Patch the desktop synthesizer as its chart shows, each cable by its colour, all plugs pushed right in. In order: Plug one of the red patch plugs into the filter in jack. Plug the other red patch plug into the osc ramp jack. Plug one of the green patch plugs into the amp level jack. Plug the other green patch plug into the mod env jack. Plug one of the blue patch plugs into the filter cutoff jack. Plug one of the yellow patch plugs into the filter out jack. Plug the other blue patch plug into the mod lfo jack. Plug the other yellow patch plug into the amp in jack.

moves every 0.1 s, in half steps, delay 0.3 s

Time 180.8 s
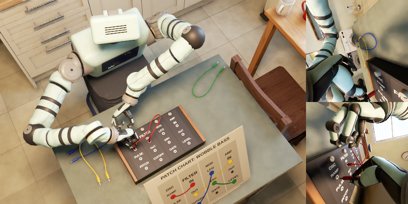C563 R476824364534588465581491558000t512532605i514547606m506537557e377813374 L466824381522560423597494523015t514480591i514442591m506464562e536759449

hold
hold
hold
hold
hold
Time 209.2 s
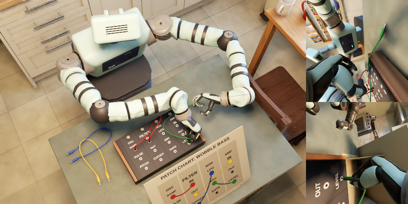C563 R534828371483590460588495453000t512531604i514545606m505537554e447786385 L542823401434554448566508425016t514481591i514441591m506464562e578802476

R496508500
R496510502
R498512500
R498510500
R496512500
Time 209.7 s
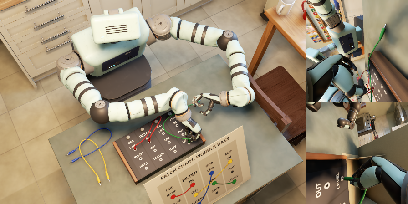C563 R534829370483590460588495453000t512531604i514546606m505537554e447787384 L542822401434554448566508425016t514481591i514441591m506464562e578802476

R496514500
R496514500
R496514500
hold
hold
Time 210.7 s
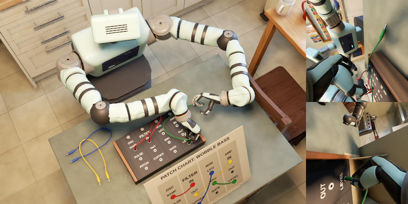C563 R534831371483590460588495453000t511531604i514546606m505537554e448788384 L543823402435556448566508426015t514480591i514441591m506464562e579802477

R496496502t500497500i500502500 L507536558523498469500t500498499i500503499
R498492506t500494500i499507499m500500501 L508544552523498469500t500501501i500499501
R501488514t501493500i499510498m500498503 L504548542521498471500t500501500
R505478522t502495500i499508499m500498504 L503542530515498477500
R507466526i500504500m500498504 L501532520511498484500
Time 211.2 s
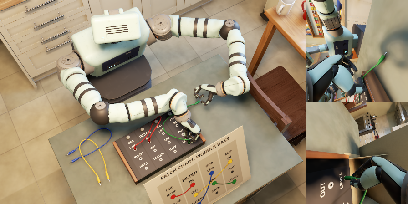C563 R534831371483590460588495453002t511529604i514549606m505537554e447788384 L546830416453578458570504428010t514477590i514444591m506464562e581797488

R501450522502498496500i500500501m500501505 L498516510
R491434514504496494500
R470420499508492490500m500501503 L496498500
R451414486513488489500
R437420477513486487500
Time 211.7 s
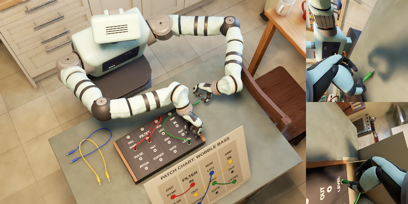C563 R536824376484590460588495453011t512523604i513558605m505535559e449784386 L548841424469590468572500430012t514478590i514443592m506464562e581796491

R431430475513486487500
R441452479510490490500
R457472486508494494500
R478486493
R492496498
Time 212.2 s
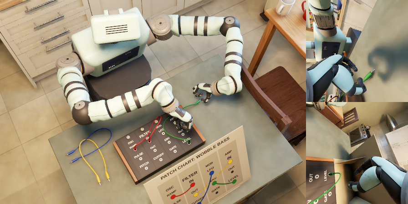C563 R523803372499595468592489462012t512522604i513557606m505536562e431777379 L548841423469590468571500430012t514478590i514443592m506464562e581796491

hold
hold
L496504500
R496496502 L494514500500500498500
L494526498502500498500
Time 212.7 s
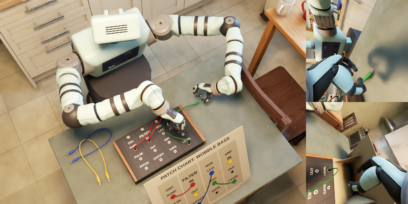C563 R518800370502596472593488464012t512522604i513557606m505536562e424777377 L548841424469590468571500430012t514478590i514443592m506464562e581796491

L494534498
L494530498500502498500
L496522500
L496514500e499502488
L496506500
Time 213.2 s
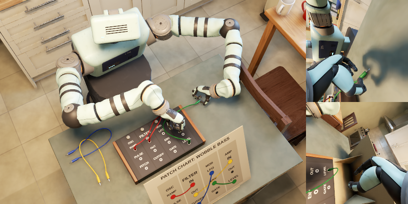C563 R518800370502596472593488464012t512522604i513557606m505536562e424777377 L547847423469590469571500430012t514478590i514443592m506464562e581799490

hold
L498498502
hold
hold
Lt500497500i500503500
Lt500495500i500505500
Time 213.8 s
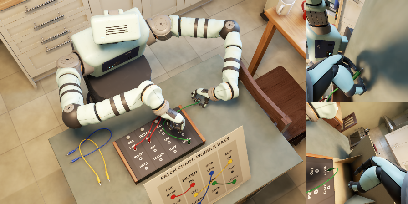C563 R518800370502596472593488464012t512522604i513557606m505536562e424777377 L547851423470590469571500429012t514478590i514443592m506464562e581799489

Li501505500
Li501505500
Li501505500
Lt500499500i500505500
Lt500498500i500505500
Lt500497500i500505499
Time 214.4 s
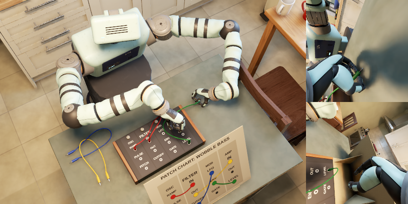C563 R518800370502596472593488464012t512522604i513557606m505536562e424777377 L547851423470590469571500429004t514473590i515449592m506464562e581799489

Lt500501500i500501499
Lt501498498i501503498m500500499
Lt501497498m500500497
Lt501495498i501504498
Lm500500497
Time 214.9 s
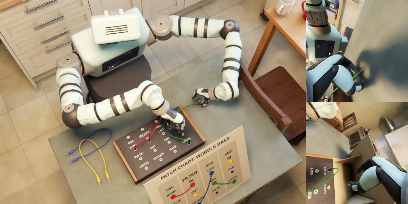C563 R518800370502596472593488464012t512522604i513557606m505536562e424777377 L547851423470590469571500429001t514473591i515454592m506464562e581799489

Lm500500497
hold
Lt500496498i500505498m500500497
L498492502t501494498i501506497
L496486502m500500497
L496480500
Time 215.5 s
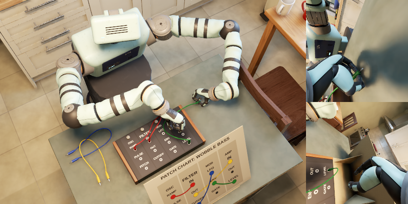C563 R518800370502596472593488464012t512522604i513557606m505536562e424777377 L547851423470590469571500429000t515471590i516455591m506464557e581799489

L498476500i501506497m500499498
L498474502
L496476502
L496484500
Lt500495498i500504498
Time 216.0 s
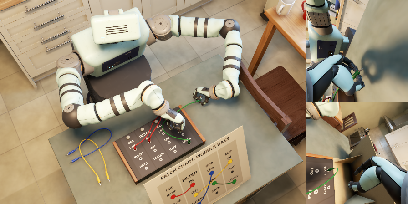C563 R518800370502596472593488464012t512522604i513557606m505536562e424777377 L547847423470590469571499429000t515470590i517456591m506463553e581798489

hold
hold
L498502502
L498506502t500499499i500500499m500500502
L498508502500498500500t500505501i499491501m500500504
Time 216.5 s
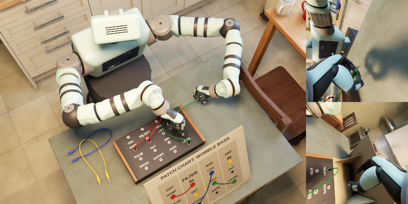C563 R518800370502596472593488464012t512522604i513557606m505536562e424777377 L547845422470590469571500429000t515468589i516459590m506463553e581797489

L498510502t500510502i498485501m499500506
L500512504
L498512504t500507501i499492501
L498510502m500500502
L498506500500500500500m500501503
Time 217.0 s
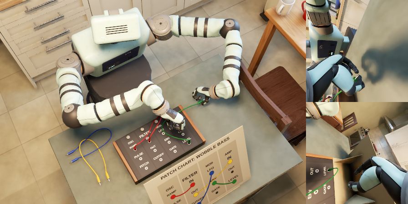C563 R518800370502596472593488464012t512522604i513557606m505536562e424777377 L547848423470590469571500430005t515474591i515448591m505463558e581798489

L498502500
hold
hold
hold
hold
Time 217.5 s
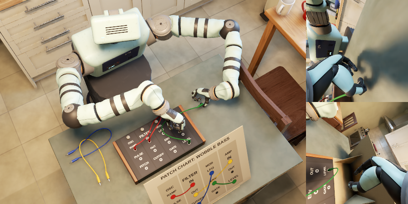C563 R518800370502596472593488464012t512522604i513557606m505536562e424777377 L547851423470590469571500430012t515478591i514443592m505464562e581799489

hold
hold
hold
hold
hold
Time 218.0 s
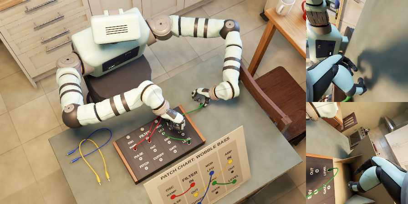C563 R518800370502596472593488464012t512522604i513557606m505536562e424777377 L547851423470590469571500430012t515478591i514443592m505464562e581799489

hold
hold
hold
hold
hold
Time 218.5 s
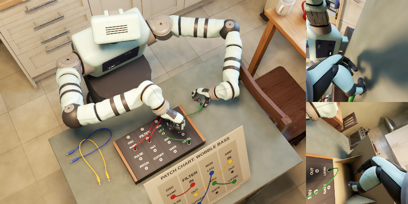C563 R518800370502596472593488464012t512522604i513557606m505536562e424777377 L547851423470590469571500430012t515478591i514443592m505464562e581799489

hold
hold
hold
hold
hold
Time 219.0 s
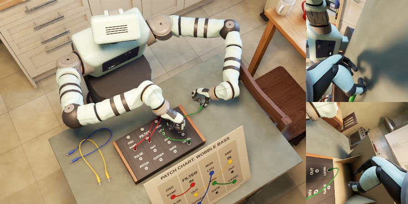C563 R518800370502596472593488464012t512522604i513557606m505536562e424777377 L547851423470590469571500430012t515478591i514443592m505464562e581799489

hold
hold
hold
hold
hold
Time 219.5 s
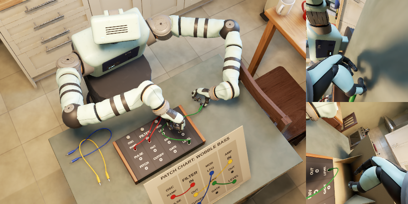C563 R518800370502596472593488464012t512522604i513557606m505536562e424777377 L547851423470590469571500430012t515478591i514443592m505464562e581799489

hold
hold
hold
hold
hold
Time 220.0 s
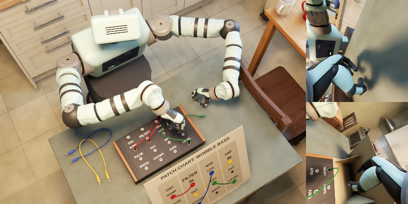C563 R518800370502596472593488464012t512522604i513557606m505536562e424777377 L547851423470590469571500430012t515478591i514443592m505464562e581799489

hold
hold
hold
hold
hold
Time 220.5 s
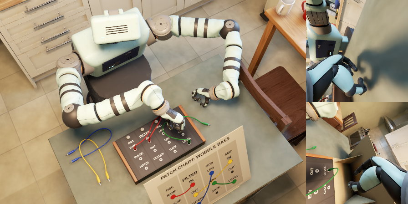C563 R518800370502596472593488464012t512522604i513557606m505536562e424777377 L547851423470590469571500430012t515478591i514443592m505464562e581799489

hold
hold
L498492500504494500500
L498486500508488502500
L496478498512480503500
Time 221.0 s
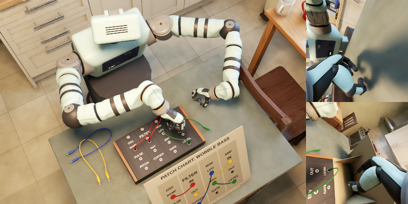C563 R518800370502596472593488464012t512522604i513557606m505536562e424777377 L547851423470590469571500430012t515478591i514443592m505464562e581799489

L496472496516472505500
L498468496518470505500
L498468496520470505500
L498468494520468507500
L498470494518468507500
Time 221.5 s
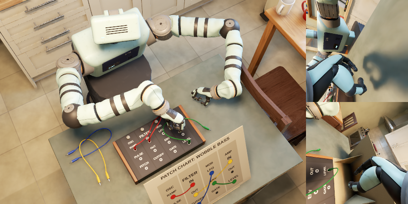C563 R518800370502596472593488464012t512522604i513557606m505536562e424777377 L547846422472592474583509444012t515478591i514443592m505464562e581799490

L500472492518470505500
L501470488520470505500
L501472486520468505500
L501474484518468505500
L501476482518470507500
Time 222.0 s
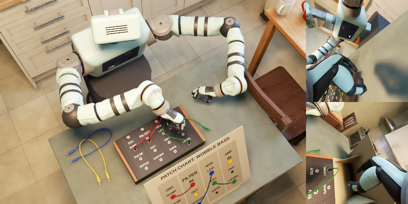C563 R518800370502596472593488464012t512522604i513557606m505536562e424777377 L548838420474595484594521474012t515478591i514443592m505464562e581797491

L503478480518470505500
L503480478518468505500
L503484476518468505500
L503486476520470505500
L503488474518470505500e497496482
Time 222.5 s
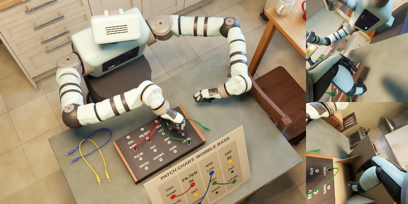C563 R518800370502596472593488464012t512522604i513557606m505536562e424777377 L549832415473596493596528507012t515478591i514443592m505464562e581796490

Re500498500 L505492474518468505500e497496484
L505494474518468505500e497500484
L505494474518468505500
L505500474518468505500
L505502472518468505500
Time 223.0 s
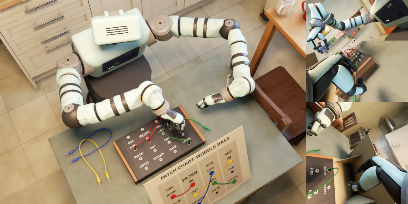C563 R518800370502596472593488464012t512522604i513557606m505536562e424777377 L551830408468595502587528541012t515478591i514443592m505464562e580795487

L505502474518470505500
L505504474518470505500
L505506474518468505500
L505508476518468505500
L503510478518468505500
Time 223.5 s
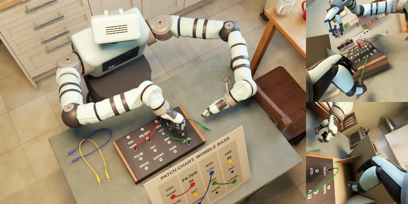C563 R518800370502596472593488464012t512522604i513557606m505536562e424776377 L553831400462592509569522569012t515478591i514443592m505464562e580795484

L503512478518468505500
L505514478518470505500
L505518480518470503500
L503520482516470503500
L501520486512478503500
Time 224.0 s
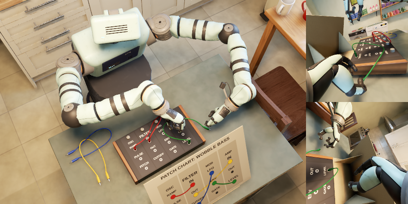C563 R518800370502596472593488464012t512522604i513557606m505536562e424776377 L555835394453587513544511589012t515478591i514443592m505464562e579796481

L500520492508486502500
hold
L498500500
hold
hold
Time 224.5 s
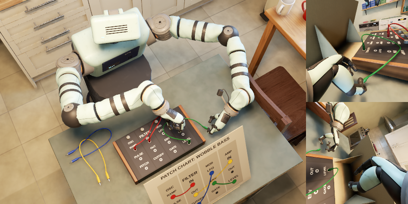C563 R518800370502596472593488464012t512522604i513557606m505536562e424776377 L556841390448584513525500597012t515478591i514443592m505464562e579797479

L494510502500500498500
L492524504
L494532504500500496500
L494536504
L494526502
L494514502
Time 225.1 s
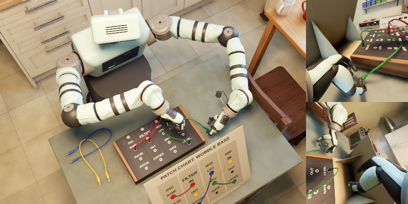C563 R518800370502596472593488464012t512522604i513557606m505536562e424776377 L556845390449585513525500597012t515478591i514443592m505464562e579798479

L496504502
hold
hold
Lt500497500i500503500
Lt500494499i501505500
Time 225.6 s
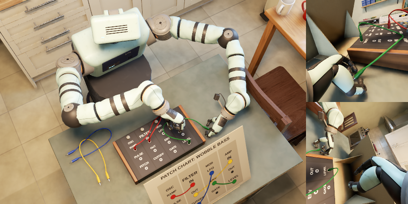C563 R518800370502596472593488464012t512522604i513557606m505536562e424776377 L555850390450585513525499597012t515478591i514443592m505464562e579800478

hold
L498494502i501505500
Li500505500
Lt500499500i500505500
Lt500499500i500505500
Lt500498500i501505499
Lt500501500i500501499
